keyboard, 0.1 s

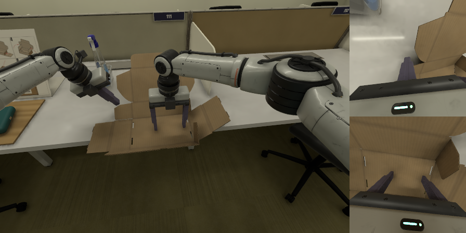R -19 459 421, 0 100 1, 99 0 14, 100. L -251 425 527, 31 88 35, 92 -37 12, 0. Base. Camera 1224, 0 70 72, 100 0 0

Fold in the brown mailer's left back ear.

L> d2 f5 s1 l1
